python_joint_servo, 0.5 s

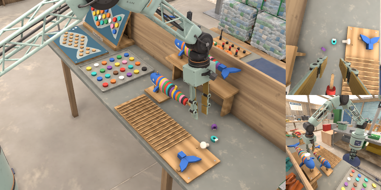R joints 43 57 73 -15 48 86, 690 -715 97, -10 -17 -98, -88 48 1, 49. Torso joints 187. Base. Camera -339 -918 1027, 70 33 -63, 43 -90 0
arm.servo_j([0.758, 0.997, 1.282, -0.265, 0.837, 1.493])
arm.gripper.move(0.049)
torso.move(0.187)
base.move(0.000, 0.000, 0.000)

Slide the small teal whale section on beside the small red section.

arm.servo_j([0.730, 1.077, 1.297, -0.796, 0.801, 1.922])
